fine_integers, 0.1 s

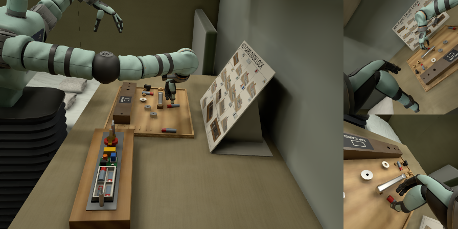R 628 -70 864, 0 0 -100, -21 98 0, 25, tips 13 20 105, 20 58 106, 6 58 106. L 384 132 1084, 0 0 -100, -100 0 0, 81, tips 13 10 103, 18 -89 104, 3 -90 105. Base. Camera 474 -1218 1327, 13 90 -41, 99 -12 5
62834,-7013,86428,3352,-31188,26,2509,1284,2045,10484,1980,5785,10553,556,5842,10551,38351,13206,108393,-22181,22201,-29,8060,1269,1031,10332,1784,-8902,10426,343,-8952,10525,0,0,0

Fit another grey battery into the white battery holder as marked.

62831,-7113,86384,3356,-31193,33,2492,1299,2039,10482,1979,5791,10551,554,5848,10548,38370,13202,108383,-22182,22202,-9,8060,1267,1030,10332,1784,-8902,10427,343,-8952,10525,13,-4,3
